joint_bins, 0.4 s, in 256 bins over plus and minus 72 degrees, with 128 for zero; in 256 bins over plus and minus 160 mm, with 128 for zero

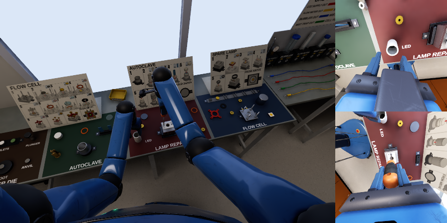R joints -29 38 72 0 -110 101, 575 53 247, 0 0 -100, 95 31 0, 32. L joints -1 11 90 0 -101 -3, 507 211 112, 0 0 -100, -5 -100 0, 56. Torso joints 845. Base. Camera 102 4 910, 57 3 -82, 6 -100 0

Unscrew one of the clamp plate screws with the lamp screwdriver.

128 128 126 128 131 125 1 128 128 128 128 128 128 152 128 128 128 128
